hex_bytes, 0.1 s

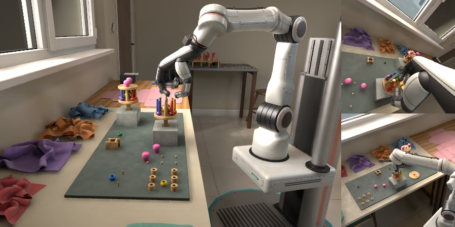R 11 226 914, 0 100 0, -78 0 62, 10, tips 24 44 155, 25 89 157, 9 61 105, -14 57 94, -30 55 85. Base. Camera 410, 0 30 95, 100 -1 0

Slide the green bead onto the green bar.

80E83072F7FA80681DE9C80E7E8800802813803800800800800800800800800800800800800
